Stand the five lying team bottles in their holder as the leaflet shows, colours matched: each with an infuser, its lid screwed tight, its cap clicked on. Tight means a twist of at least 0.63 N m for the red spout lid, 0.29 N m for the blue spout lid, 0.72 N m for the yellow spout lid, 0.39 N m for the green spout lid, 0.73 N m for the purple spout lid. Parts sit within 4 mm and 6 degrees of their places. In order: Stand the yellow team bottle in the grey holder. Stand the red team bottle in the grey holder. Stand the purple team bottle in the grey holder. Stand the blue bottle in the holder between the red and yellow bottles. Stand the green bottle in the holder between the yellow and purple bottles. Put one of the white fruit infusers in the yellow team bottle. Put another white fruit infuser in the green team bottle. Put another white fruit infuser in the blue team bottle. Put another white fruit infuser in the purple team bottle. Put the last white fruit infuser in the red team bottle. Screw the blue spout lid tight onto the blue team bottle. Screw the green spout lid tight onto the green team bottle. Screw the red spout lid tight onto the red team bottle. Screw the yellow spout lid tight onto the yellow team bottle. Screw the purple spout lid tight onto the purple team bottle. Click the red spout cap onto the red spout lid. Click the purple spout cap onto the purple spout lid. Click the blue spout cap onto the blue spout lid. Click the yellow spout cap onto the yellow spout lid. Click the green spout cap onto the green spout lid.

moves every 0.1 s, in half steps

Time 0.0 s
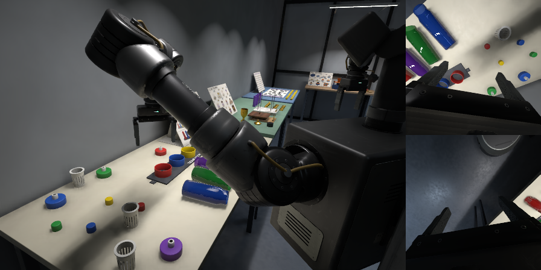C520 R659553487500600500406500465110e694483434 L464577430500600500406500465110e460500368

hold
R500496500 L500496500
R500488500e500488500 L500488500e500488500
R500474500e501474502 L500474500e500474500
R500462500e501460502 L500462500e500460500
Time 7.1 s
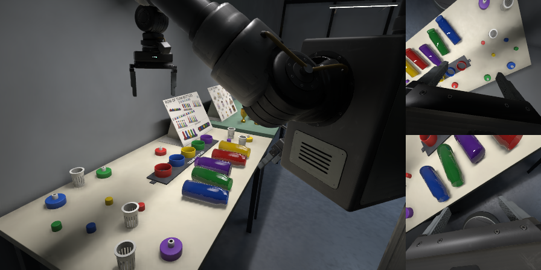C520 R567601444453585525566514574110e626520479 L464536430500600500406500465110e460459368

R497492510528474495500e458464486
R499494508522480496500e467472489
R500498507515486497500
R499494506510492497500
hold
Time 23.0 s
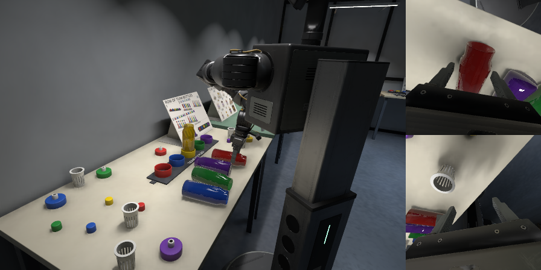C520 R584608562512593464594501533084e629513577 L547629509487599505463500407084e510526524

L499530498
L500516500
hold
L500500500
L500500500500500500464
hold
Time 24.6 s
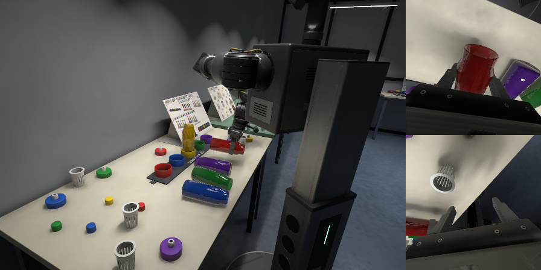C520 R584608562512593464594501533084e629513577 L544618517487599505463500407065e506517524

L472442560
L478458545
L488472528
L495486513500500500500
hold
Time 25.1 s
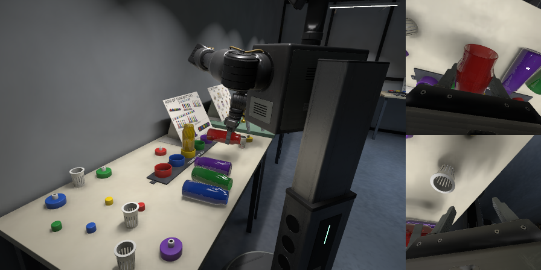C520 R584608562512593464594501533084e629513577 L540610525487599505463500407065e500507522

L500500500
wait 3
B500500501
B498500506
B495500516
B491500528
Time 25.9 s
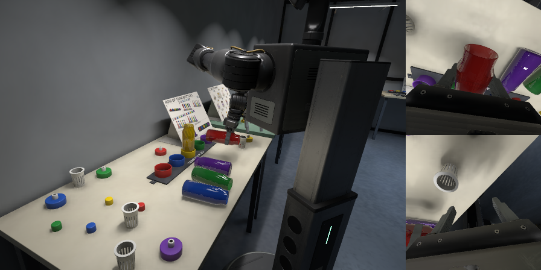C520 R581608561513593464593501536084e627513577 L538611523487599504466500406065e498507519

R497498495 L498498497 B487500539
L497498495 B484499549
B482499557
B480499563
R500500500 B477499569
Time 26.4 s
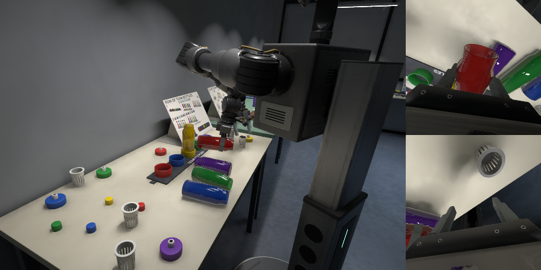C520 R561608546520593468584501554084e604513572 L527611500486599502487500401065e490507491

B475498575
B475498577
B475498577
B475498576
B476498572
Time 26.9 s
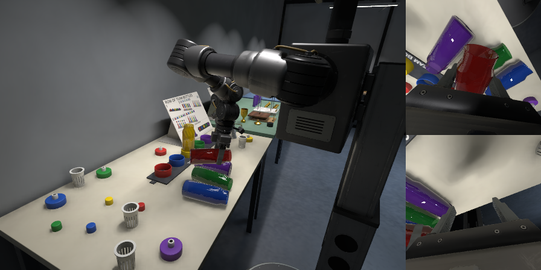C520 R539608519529593475564500577084e573513557 L521611465486599498516500401065e487507446

B478498568
B479498563
B482499555
B484499546
B487499538
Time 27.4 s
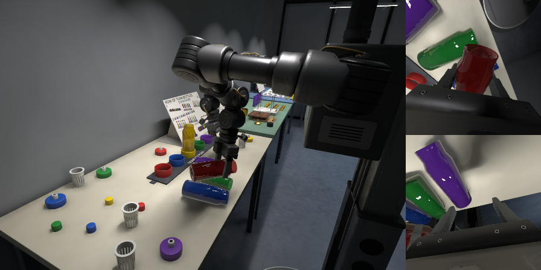C520 R529608496533593482546500589084e553513539 L523610439487599495537500407065e495507411

B491499527
B495499516
R501500504 L500500503
hold
hold
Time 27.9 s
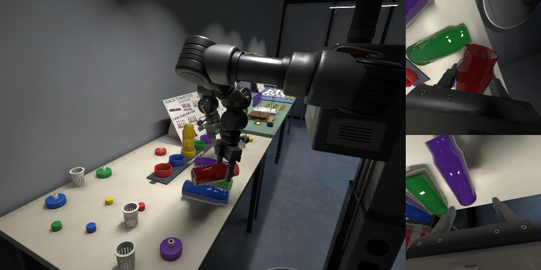C520 R528608493534593483543501590084e549513535 L524611435487599494541500409065e498507404

hold
hold
L477486519515480511500 B500500500
L449474542534458520500
L418466564556436526500
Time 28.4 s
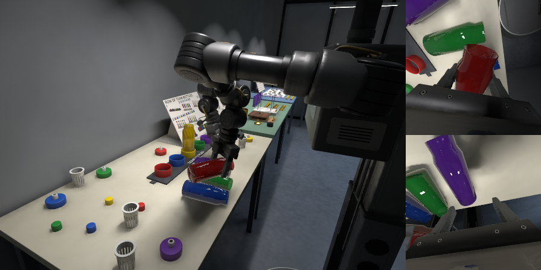C520 R528608493534593483543501590084e549513535 L517607441479598506556517419065e497506402

L399466575571422528500
L383464581585416523500
L381464581592420515500e473542431
L382464580597428509500e471566412
L390464576598436503500e477608389
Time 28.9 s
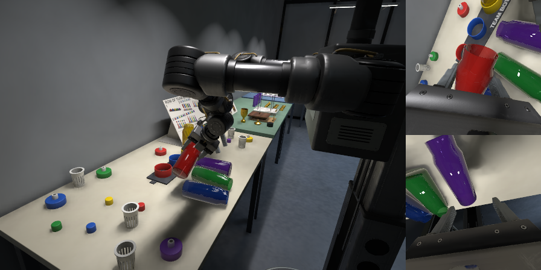C520 R528608493534593483543501590084e549513535 L490599462449572547582557500065e491513387

L404468559588450499500e488622381
L419474541574464496500e499594410
L428476534565472495500
L434476538564476493500
L428478544572478490500e516566501
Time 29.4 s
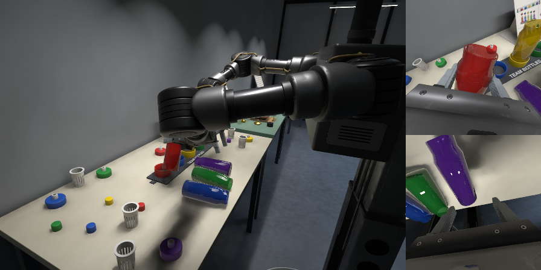C520 R528608492534593483543501590084e549513535 L470593473436541565577534554065e490534370

L419478548581482489500e526592509
L424488538575484491500e531594519
L449506522551490495500e529572526
L478518511529496499500
L495514503
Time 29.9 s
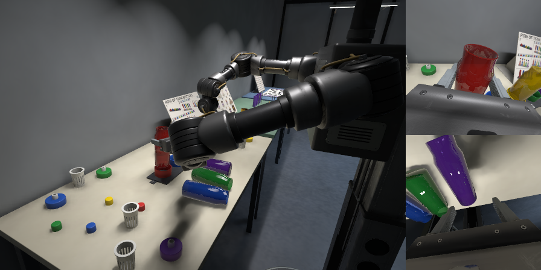C520 R528608492534593483543501590084e549513535 L457593480432514571572500569065e497552374

hold
hold
L500500500
hold
L500506503
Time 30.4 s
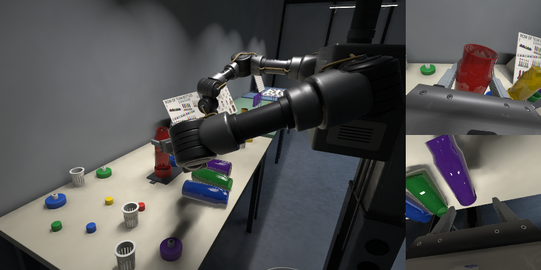C520 R528608492534593483543501590084e549513535 L457594480432514572572500569065e497553374

L501516504
L500526503502500499500
L500532500
L500534500
L502534499
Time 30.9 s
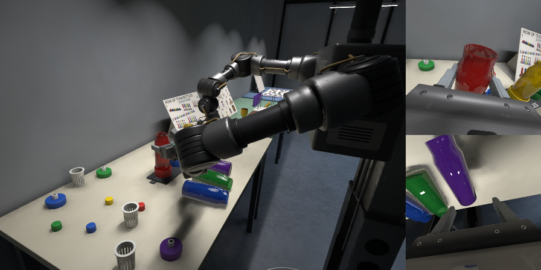C520 R528608492534593483543501590084e549513535 L457601481432514572572499569065e499557376

L503532500
L500524500
L500514500
hold
hold
hold
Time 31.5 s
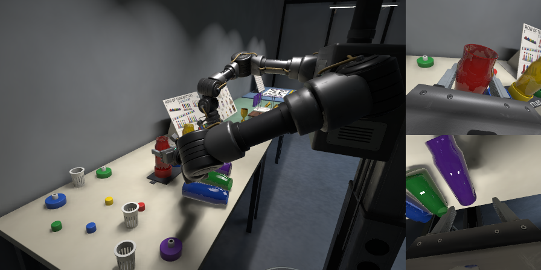C520 R528608492534593483543501590084e549513535 L457605481432513572572500569065e502561377

L500502500499500498519
hold
L502500499500500500500
hold
R494502499 L507498493
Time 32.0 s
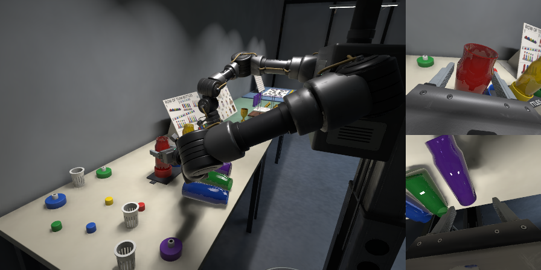C520 R528608492534593483543501590084e549513535 L457605481432514572572500569084e502560377

R480506500500498500500 L519496479
R459516498 L539490458499500498500
R432524495500496500500 L563486430498498497500e486486443
R428526492501494502500 L567484425495498489500
R449518495 L548488443489494478500
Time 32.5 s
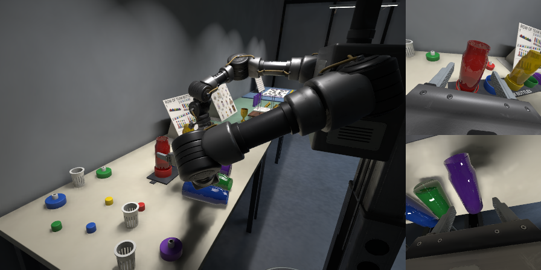C520 R517612492535592484540501592084e543516523 L468603469432518571572499570084e499558367

R473510497 L528488467485492472500e474446464
R484506502 L522490479482492468500
R487506502500498500500 L522492479481492467500
R488504501 L523496474481490467500
R490502497 L528504467482490471500
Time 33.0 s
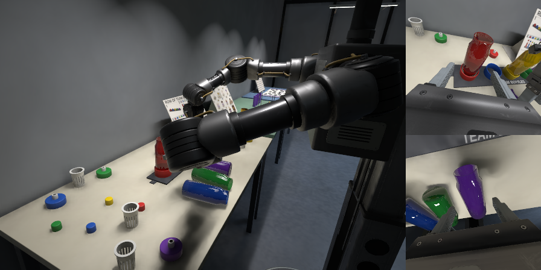C520 R512614492535593485539500592084e540518517 L475601462435545561565491575084e494548358

L536514464483490473500e506510481
L543520467483490473500e506518498
R502500503 L543520467481490474500e506520518
L540522466483488476500e502514540
L545524463480486472500e496498567
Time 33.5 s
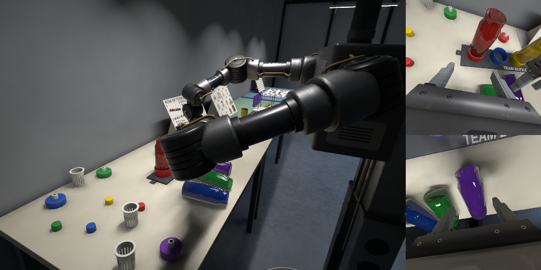C520 R511614492535593485539500592084e540518516 L485605453443566548556489582084e496551358

L553528457478484469500e490474586
L556528455476482470500e483442593
L559528452473480470500e480416593
L577526442472480471500e486394601
L602524429472478471500e499392612
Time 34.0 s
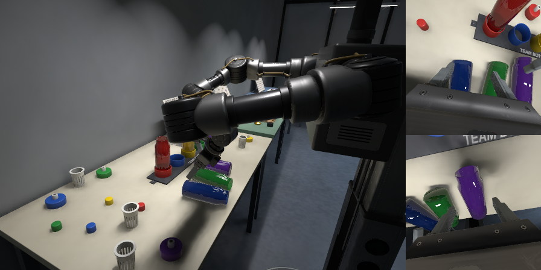C520 R511614492535593485539500592084e540518516 L500612442457586527542493591084e492536378

L602518429476482477500e507406603
L579510446482488486500e517432586
L548504468e514456557
L522502486495498496500e509478530
L507502495
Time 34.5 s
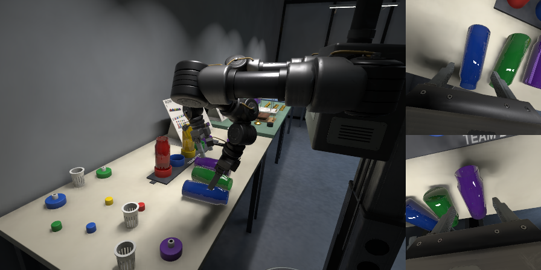C520 R511614492535593485539500592084e540518516 L516614430464592513533499594084e495521396

hold
hold
R504520499
R507540500
R507554500
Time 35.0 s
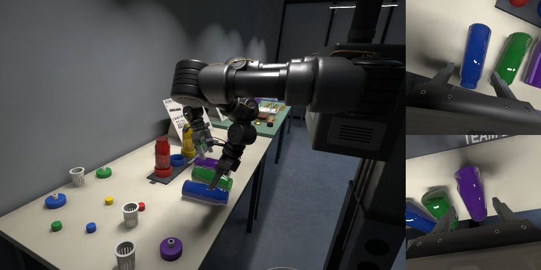C520 R512618491535593485539500592084e540521516 L516614430464593513533500594084e495521396

R504554499
R503554498
R503552498
R503542498
R503530498501500502464
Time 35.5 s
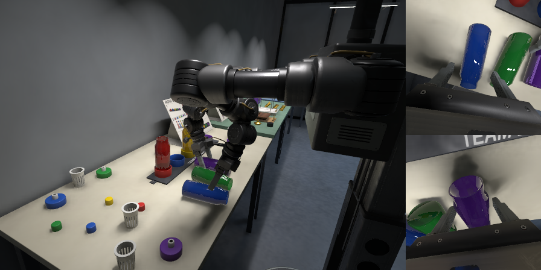C520 R513631491535592485539500592084e540530512 L516614430465593513533500594084e495521396

R500516500
R500506500
hold
R501494502
R503466508502500503500
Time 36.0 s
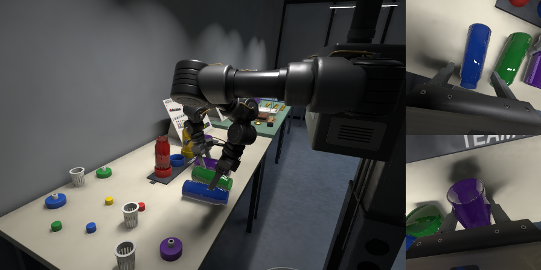C520 R513632491534593486539500592065e540532512 L516614430465593513533500594084e495521396

R508436519505500511500 L503500500499500498500e503486508
R521424546510500525500e544438623
R531428574518502539500e570446649
R533430597523502550500
R530430607525502556500
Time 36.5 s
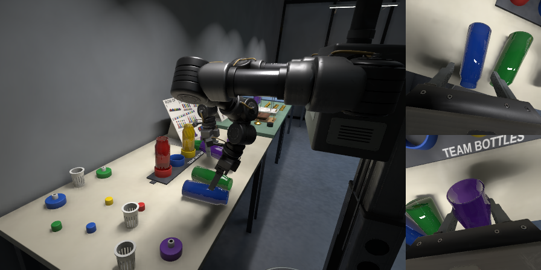C520 R518616505510599498540498592065e552518540 L517614430465593512533500594084e495519397

R522434612525502556500
R512438619526502557500e606474603
R499446626526500557500e611490593
R490452633528500559500e618502585
R480458633525502559500e628518578
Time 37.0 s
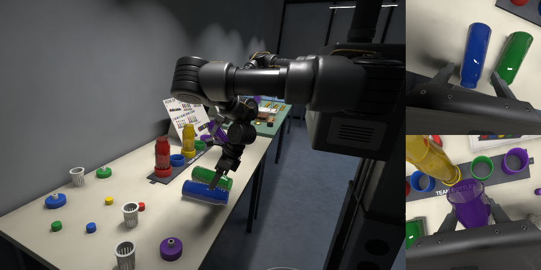C520 R520602535461590520542498591065e580511565 L516614430465593512533500594084e495519397

R472462633525502559500e642536568
R468468631524502557500e650554558
R463472627523502552500e641576539
R462476628522500551500e624586522
R461476631523500550500e589576507
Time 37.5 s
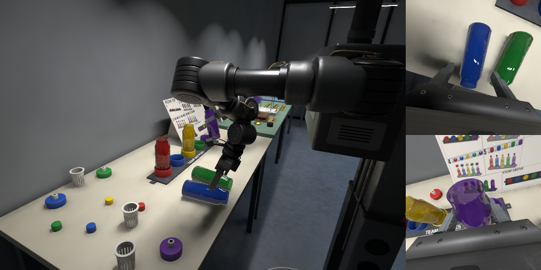C520 R512594567428559536544500590065e613525577 L517614430465593512533500594084e495519397

R468486614521500544500e543556499
R480506568514500530500
R489518530509500516500
hold
R496506498
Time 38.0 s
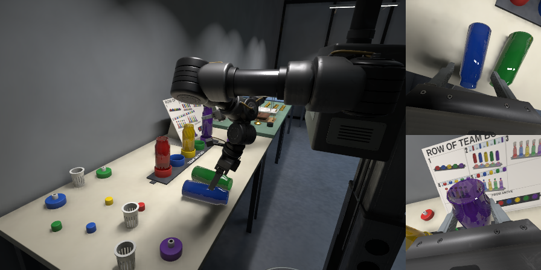C520 R508595583417538542545500589065e618534576 L516614430465593512533500594084e495520397

hold
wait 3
R499498498
R499498498
hold
hold
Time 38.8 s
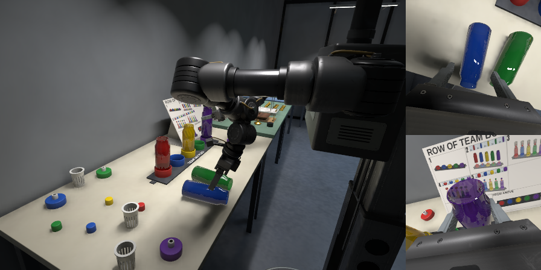C520 R508595583417538541545500590065e617534576 L516614430465593512533500594084e495520397

R500508500
R500518500
R500528500
R499532498
R500534497
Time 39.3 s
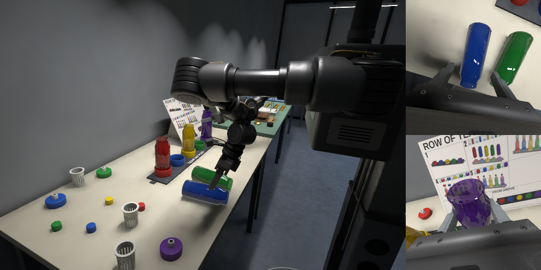C520 R507600583417538541544500590065e616537575 L516614430465593512533500594084e495520397

R502532499
R501530502
R500524500
R499514498
hold
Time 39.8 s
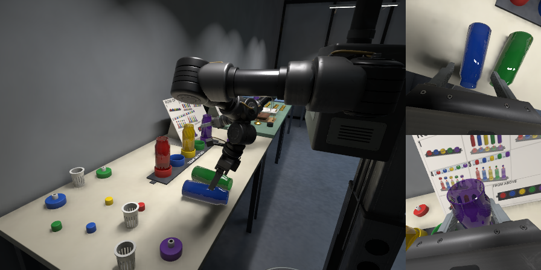C520 R507606583417538541545500590065e614541574 L516614430465593512533500594084e495520397

hold
hold
R500502500500498500519 L496520501e503504505
Re500498500 L493540500e506512508
L491552501e505524504
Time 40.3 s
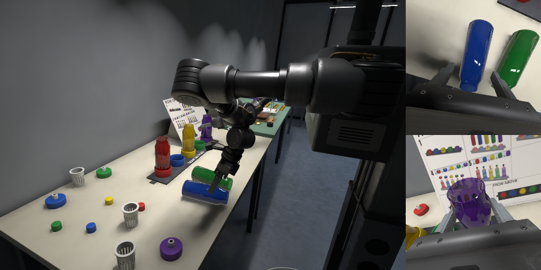C520 R508607583417538541544500590081e614541574 L516619430465593512533500594084e495521398

R498498501 L492552503501500502500e502538496
L496556498
L497550500
L497542500
L498530501500500500464e501536484
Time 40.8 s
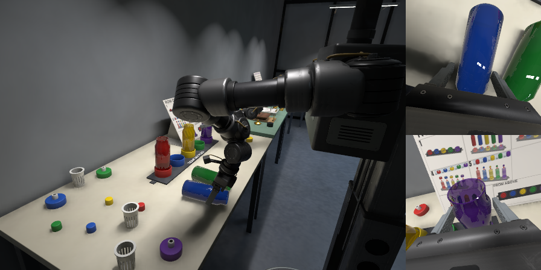C520 R507607583417537541544500590084e613541574 L514631431464593512533500594084e496531396

Le500524486
L500506500
hold
hold
hold
R502498499 L500494500
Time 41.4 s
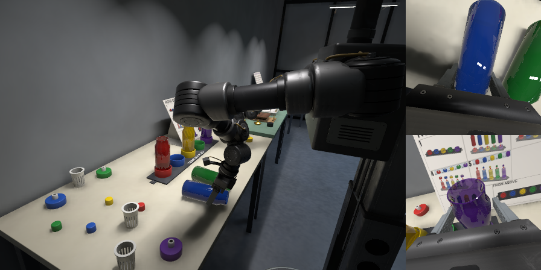C520 R507607583417537541544500590084e613541574 L514633431465593512533500594065e496534394

R514492492 L501468504504494499500
R531484485 L498436514513484501500
R561474471 L495418538533456501500e501424536
R579466456497500500500 L493418562552430500500e509426550
R574478432490502485500 L487422578565416495500e515430551
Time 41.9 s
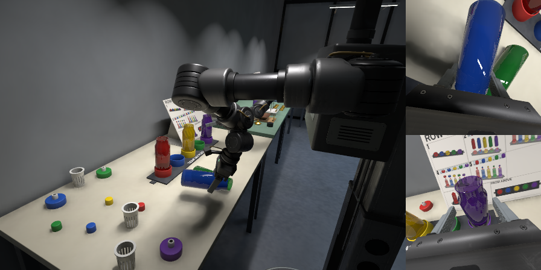C520 R518602578417538541544500590084e622538576 L513619438460589521506480598065e496522400

R554494410482502471500 L482430582569416493500e517442544
R529506403480502465500 L474444573562430490500e510464525
R515510411483502466500e446450504 L470458561555444490500e503486508
R511518419483502466500e413444499 L471470553549452489500e499502498
R511510426483504466500e386434488 L469466557548456488500e496500491
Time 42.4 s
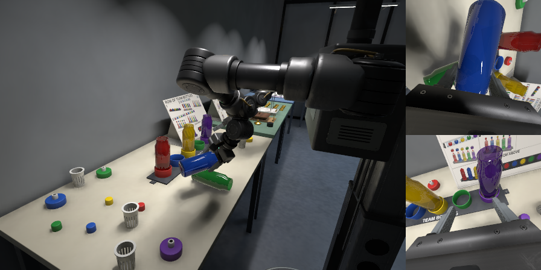C520 R526603556430563534546503589084e617528577 L508605455450578538453439564065e498514405

R515514425483504466500e375448477 L469470559548456485500
R515512425484506464500 L467470561550456484500e491524477
R514512423483506463500 L462468564554456483500e488538469
R515512418484506460500 L453462578567448477500e487544465
R516512420484506460500 L443456592581442469500e488546459
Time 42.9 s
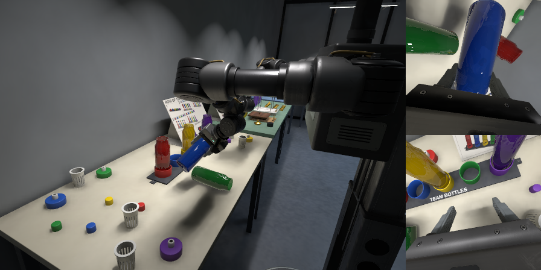C520 R529606536453585524549503587084e587517569 L499597472444566550427432508065e496520399

R513510436488506469500 L442452601589442463500e489540464
R508506460492504479500 L438454599588448461500e497532475
R504502482 L436462595582456463500e502522496
L428478591574466466500e508516514
L416500585559476472500e515526528
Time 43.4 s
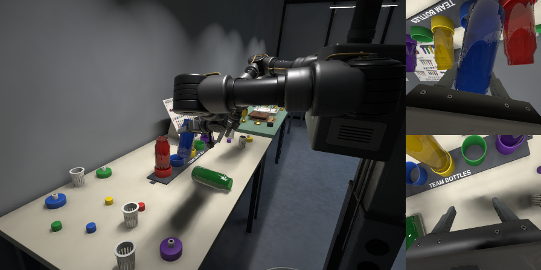C520 R531608527468593519551500586084e576514562 L482589496437545564424480439065e496529396

L417520569540486481500e520534535
L444532542523492491500
L475534520512498496500
hold
L501508502
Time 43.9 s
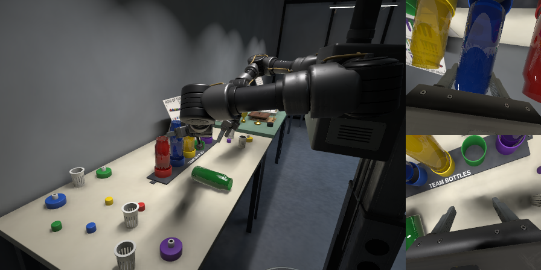C520 R531608527468593519551500586084e576514562 L470595506436537567428500431065e500536402

hold
hold
hold
hold
hold
R503498500
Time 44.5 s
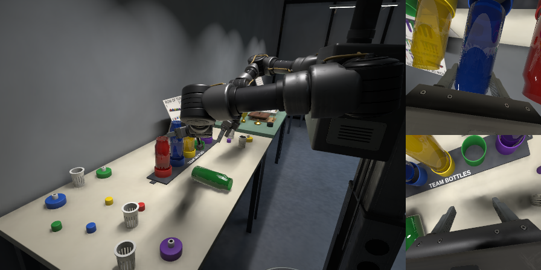C520 R531608527468593519551500586084e576514562 L470595507436537567427500431065e500536402

hold
hold
hold
L502508499
L502518499
L502528499
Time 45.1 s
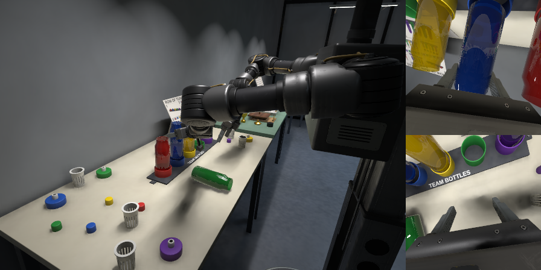C520 R531608527468593519551500586084e576514563 L470597507436537567427500431065e500537402

L499532498
L500536497500498500500e510518507
L502534499e511516512
L502528499
L502522499
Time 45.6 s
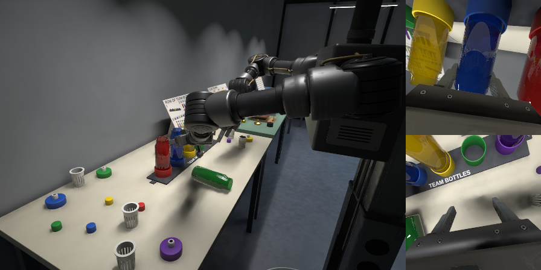C520 R531608527468593519551500586084e576514563 L470605506436537567428500431065e503542404

L499514498
L500504500
hold
hold
L500502500499500498519
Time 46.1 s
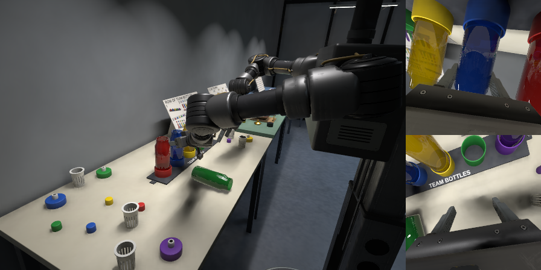C520 R531608527468593519551500586084e576514563 L470606506436537567428500431065e503543405

hold
hold
hold
R500500497 L502498496
R498500484 L512492486
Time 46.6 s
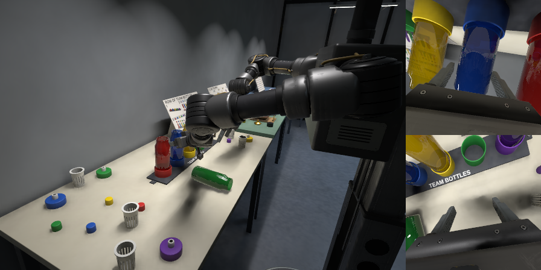C520 R531608527468593519551500586084e576514563 L471606506436538567428500431084e503543404

R497502465 L525484473
R492502434 L547472449e473468463
R489502402e406490417 L561462424499500498500e465456444
R487504379500502500500e388480386 L553468398490500490500e459466411
R486504370e385472361 L533478378482500481500e461488380
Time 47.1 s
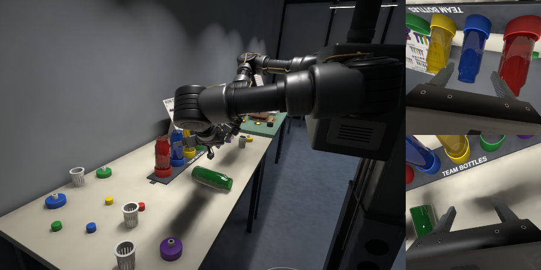C520 R529609506468593519552501585084e558513547 L482600488438544565428500431084e496536392

R484504368e400474350 L513486370476500473500e470500369
R486504370e417482350 L502490366472500471500e478492380
R487504369e433480344 L493496363468498469500e483476401
R488506371e449486347 L484502361467498467500e487458413
R487504369 L473510362467498467500e491448418
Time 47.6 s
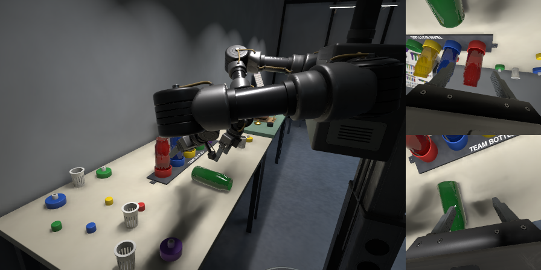C520 R525610473468593520552500585084e538508509 L481598455452572551428501430084e490532364

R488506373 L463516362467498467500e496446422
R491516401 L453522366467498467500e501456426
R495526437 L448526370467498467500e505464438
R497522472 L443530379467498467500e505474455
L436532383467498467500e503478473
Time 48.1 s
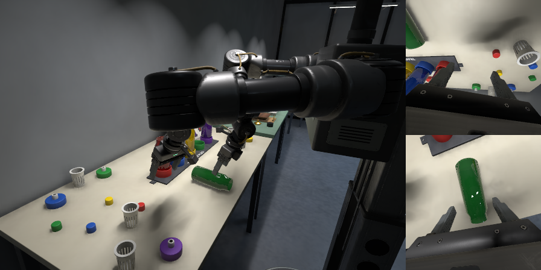C520 R523614455468593520552500585084e534513488 L468604423474593527429501429084e490522347

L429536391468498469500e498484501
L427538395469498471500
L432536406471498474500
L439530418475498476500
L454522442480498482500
